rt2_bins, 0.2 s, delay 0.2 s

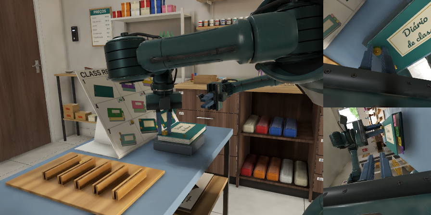R 465 -72 116, -16 98 -12, 2 -12 -99, 14. L 455 161 68, 1 -1 -100, -63 -77 0, 19. Base. Camera -121 743 322, 69 -69 -22, -71 -70 -3

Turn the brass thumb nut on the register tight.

0 128 128 128 128 128 128 223 128 128 128 128 128 97 235 128 128 128
